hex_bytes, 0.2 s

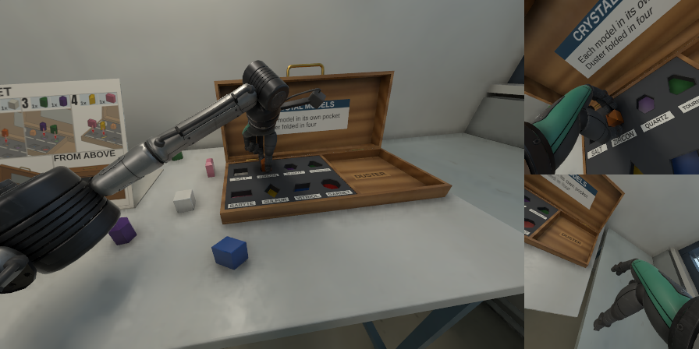R 447 77 185, 0 100 1, 9 -1 100, 96, tips 15 -12 123, 23 106 124, 6 106 125, -10 40 66, -21 39 60. L 1 217 428, -1 100 0, 15 0 -99, 34, tips 15 -22 125, 24 -72 126, 6 -71 125, -10 -40 65, -22 -39 59. Base. Head 6 5. Camera 266, -2 51 86, 100 5 0

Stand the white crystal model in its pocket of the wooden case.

8008008008008008000008008008008008008008008008008008008008008008008018097E1800800800A58800800800800800800800800800800800800800800800800800800800800
